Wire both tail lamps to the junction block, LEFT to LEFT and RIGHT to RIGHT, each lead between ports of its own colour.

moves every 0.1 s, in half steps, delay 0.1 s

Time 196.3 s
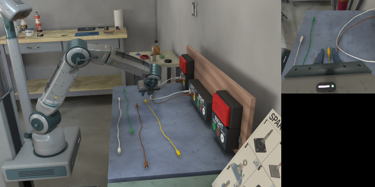C522 R504635584484572568597500523026e435561520

R498538513500502500500
R499536509e511506508
R498528506
R499518504
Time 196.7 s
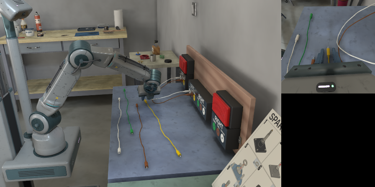C522 R504643587485572568598500522026e438562521

R500512500
hold
hold
R500500500500500500474
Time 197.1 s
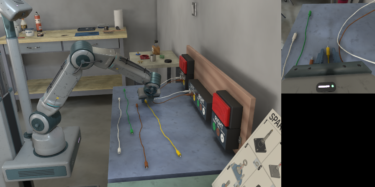C522 R504646587485572568598500522026e439563521

hold
hold
hold
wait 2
R503488502500504500500
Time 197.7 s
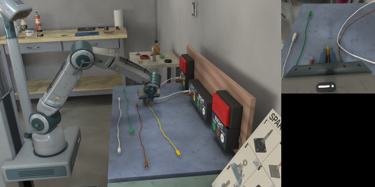C522 R504646587485572568598500522011e439563521

R509474508500512500500
R517456514500522500500
R522448520500530500500
R527454524500534500500
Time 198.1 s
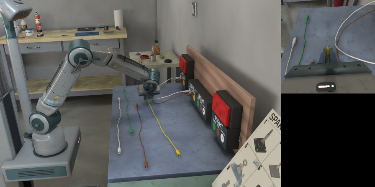C522 R506641589491572569599500513011e436561522

R531470526500536500500
R532484527500538500500
R532490527500538500500
R532494527500538500500
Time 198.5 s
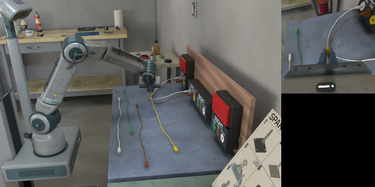C522 R512633594509572569599500487011e430557527

R533494526501538498500
R532494527501538498500
R532494524500536500500
R532494524500536500500
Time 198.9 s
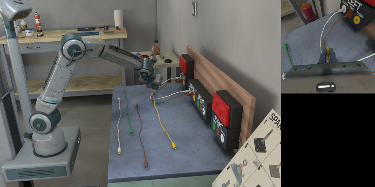C522 R519632600528572564591500459011e428555531

R532494524498538499500
R532494524498538499500
R530494523500538500500
R531494522500538500500
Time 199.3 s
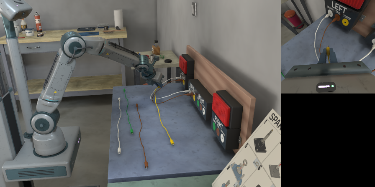C522 R526631605545572553577500436011e426555539

R530494523500538500500
R530496523500538500500
R528496522500538500500
R528496522500538500500
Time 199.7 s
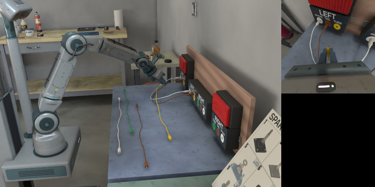C522 R533630610558572539556500417011e424556553

R530494521500538500500
R533498518500538500500
R536504515500538500500
R539512507500536500500
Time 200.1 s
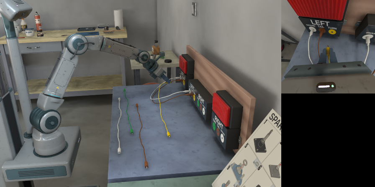C522 R540629615566572521531500405011e423561570

R538516502498530499500
R533514498499522497500
R524508500501512498500
R514502500
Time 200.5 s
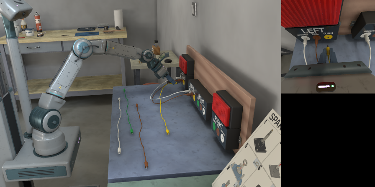C522 R547631616570572506509499400011e426571583

R508500498
R503498499500500500500
R501500498
hold
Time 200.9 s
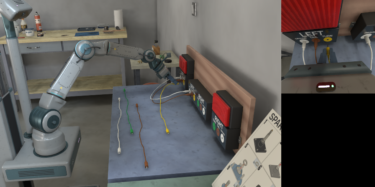C522 R550632616570572505507500400011e427572584

hold
R506498499
R510496500
R516496499
R519496501
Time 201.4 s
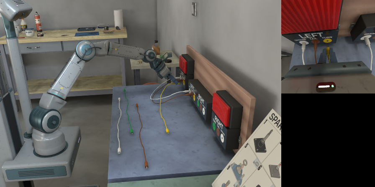C522 R551631616570572505507500400011e428573583

R519498501
R516498501
R516498501501500498500
R517500500499500497500
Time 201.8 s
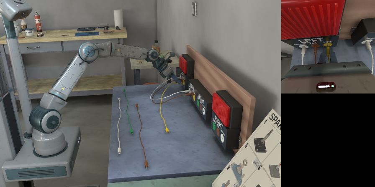C522 R555631616570572505507500400011e432575583

R520500499501500496500
R527500499
R526500501501500496500
R529500501500500493500
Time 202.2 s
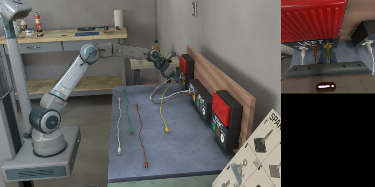C522 R556631616569572505507500400011e434577583

R527500499
hold
hold
R513500499501500498500
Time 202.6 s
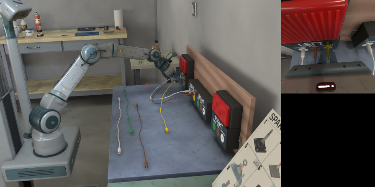C522 R557631616570571504507499400011e435578584

R504500498500500500500
R499502497
R497502498500500500500
R498502496500500500500
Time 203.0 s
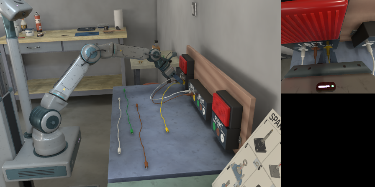C522 R557631616570571505507500400011e434577583

hold
hold
R499502497500500500515
R501502496
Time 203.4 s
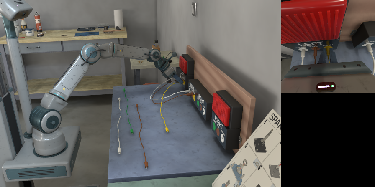C522 R557631616570571505507500400011e434577583

hold
R500498500
R499498502
R499500502
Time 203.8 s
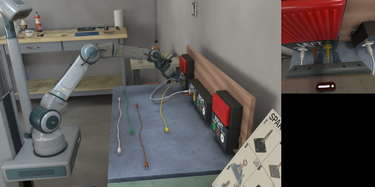C522 R558631616570571505507500400026e434577583

hold
R501500498
hold
hold
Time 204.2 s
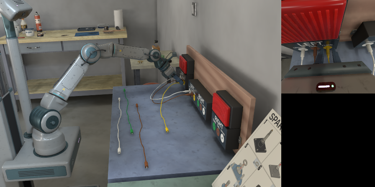C522 R557631616570571505507500400026e434577583

hold
R494490498500502500500
R487482494500506500500
R479474478500514500500
R474474457500522500500e465484512
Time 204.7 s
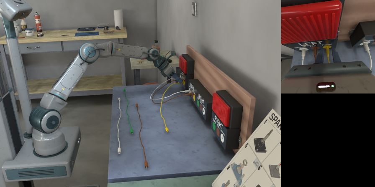C522 R556628615570571503504500400026e433576583

R471486429499530502500
R473500409499536502500
R475506395499538502500
R473508391501538503500
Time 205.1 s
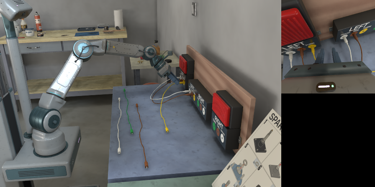C522 R550626599568572487481500402026e425572585

R473510391501538503500
R473510391500538500500
R472510393499538502500
R470510392501538503500
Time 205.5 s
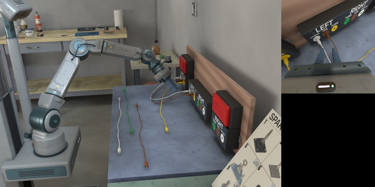C522 R544628575561572469454500411026e421570585

R470510392501538503500
R471508395500538500500
R471510395500538500500e513510506
R469510393501538503500e518512503
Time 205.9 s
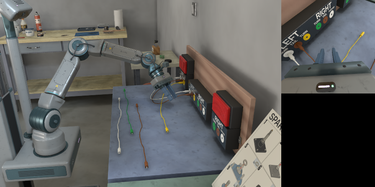C522 R537630552550573453431501428026e422570585

R470510396501538503500
R470510396502538501500
R470508396502538501500
R470508396502538501500
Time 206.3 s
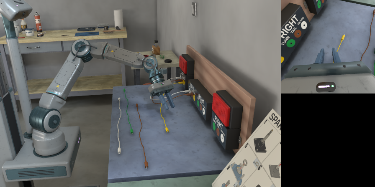C522 R530632529533574442413500450026e426572584

R473508409500538500500
R478506424500538500500
R487506452499536502500
R495504475500534500500
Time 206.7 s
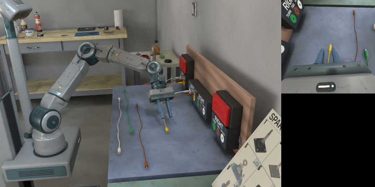C522 R525634510516575436403500477026e434575581

R500500493500526500500
R501498498500516500500
R502500501500508500500
hold
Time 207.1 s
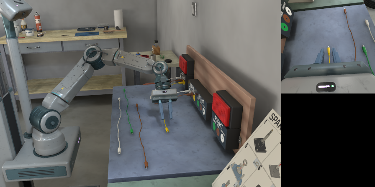C522 R525634509505575434400500493026e441581581

hold
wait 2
R499508494
R498518492
R499530487
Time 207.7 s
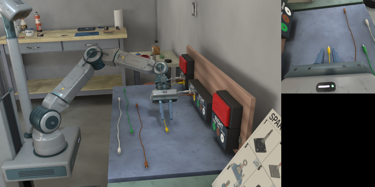C522 R525635508504575434400500494026e442582581

R500538486
R501536488
R499528494
R499520497
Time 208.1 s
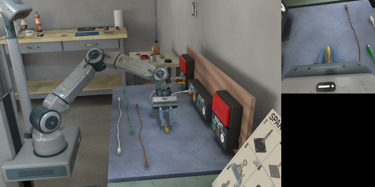C522 R525642506504575434400500494026e444584581

R500512500
R500506500
hold
R500500500500500500474
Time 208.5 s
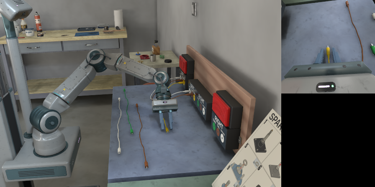C522 R525645505504575434400500494026e444585581

hold
hold
hold
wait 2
R502488504500494500500
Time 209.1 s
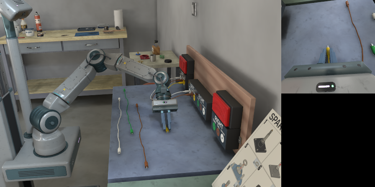C522 R525645505504575434400500494011e444585581

R505474511500488500500
R510456521500480500500
R514448529500472500500
R517454536500466500500
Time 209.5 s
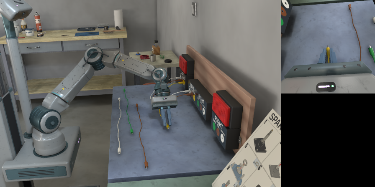C522 R526640508510575434401500485011e441581581

R519470543500464500500
R521484546500464500500
R520492545500464500500
R520494545500462500500
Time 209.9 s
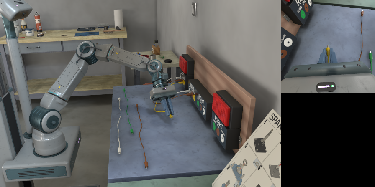C522 R530633517526575439408500460011e432573580

R520494548500462500500
R519494550500462500500
R519494550501462498500
R519494550503462499500
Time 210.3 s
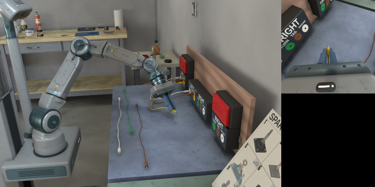C522 R534631527542575449423499436011e426568578

R519494550502462501500
R519494550500462500500
R517494549500462500500
R517494549500462500500
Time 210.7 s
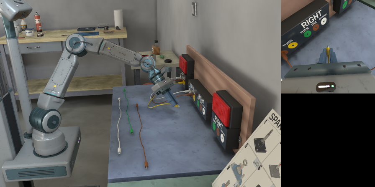C522 R539630538555575463445500417011e422562571

R517494549501462498500
R516494550501462498500
R516494550500464500500
R521498546502464501500
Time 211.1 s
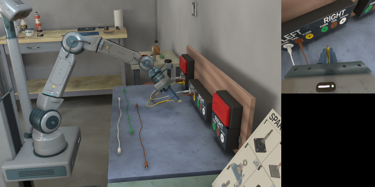C522 R542629549563575480470500404011e421558564

R526504540502464501500
R532510527500466500500
R533514518500470500500
R530512509501480498500
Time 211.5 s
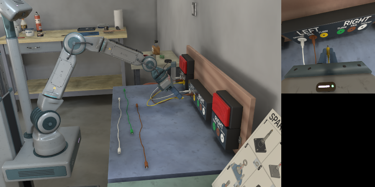C522 R548630557566575497496499400011e426558555

R525506503501488498500
R515504503
R507504500
hold
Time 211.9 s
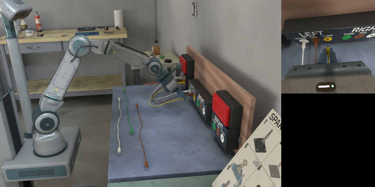C522 R554632559566575504507500400011e431559551

hold
R506498499
R512496501
R517494500
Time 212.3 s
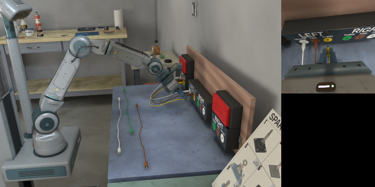C522 R555632559566575504507500400011e432560551

R518494498
R518496498
R517498500
R516500501
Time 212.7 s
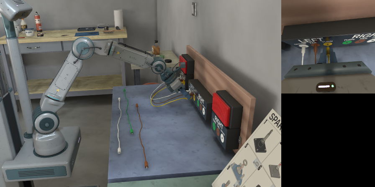C522 R558631559566575504507500400011e435562551

R519502501501500498500
R520500502501500496500
R526500501
R528500502499500494500
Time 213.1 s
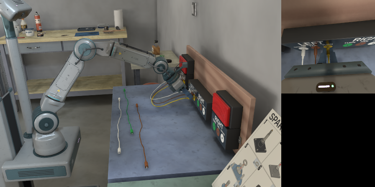C522 R561631559566575504507500400011e437563551

R526500501500500493500
R523500502
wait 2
R514500500501500496500
R504500498501500498500
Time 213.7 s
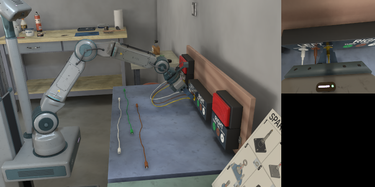C522 R561631559566575504507500400011e438564552

R499502497
R497502498
hold
R498500499499500502500
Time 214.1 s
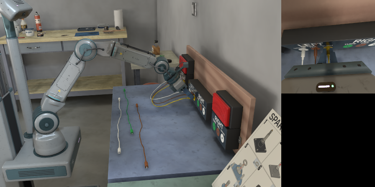C522 R561631559566575505507500400011e438563551

hold
hold
R499500497500500500515
hold
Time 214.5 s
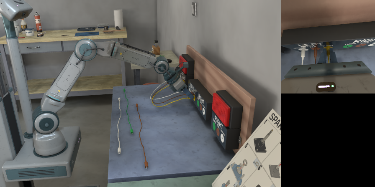C522 R561631559566575505507500400011e438564551

R501500498
hold
hold
hold
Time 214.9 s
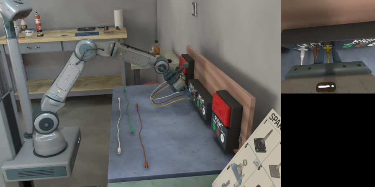C522 R562631558566575505507500400026e438564551

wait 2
R493490500500502500500
R486482495500506500500
R475474480500514500500
R467474460500520500500
R457486436498526499500
